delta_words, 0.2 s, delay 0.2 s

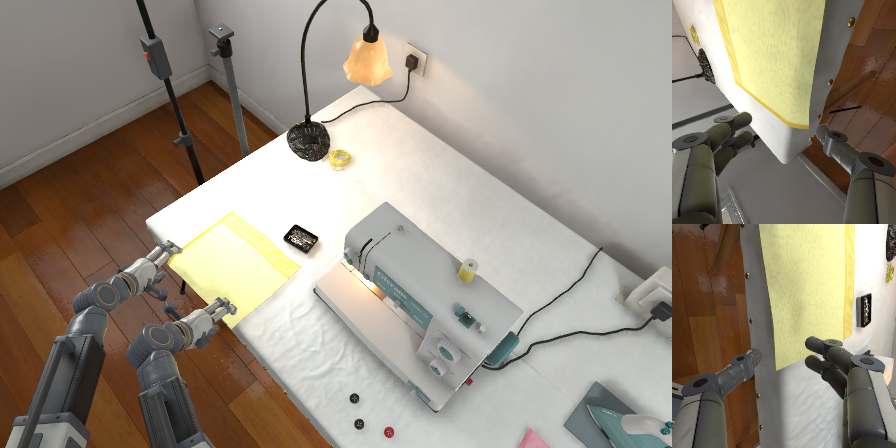R -248 1044 434, 33 77 55, 56 -63 54, 46, tips 0 -32 145, 12 31 146, -12 31 146. L -400 1034 580, 26 63 73, -48 74 -47, 70, tips 0 44 146, 12 -43 147, -12 -43 147. Camera 1072, 2 83 56, 100 -2 0

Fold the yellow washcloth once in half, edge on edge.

R right 15 down 24 away 16 tipaway 0 open 1t500500500i500500500m500500500 L right 14 down 31 away 15 tipaway 0 open 1t500500500i500499500m500499500
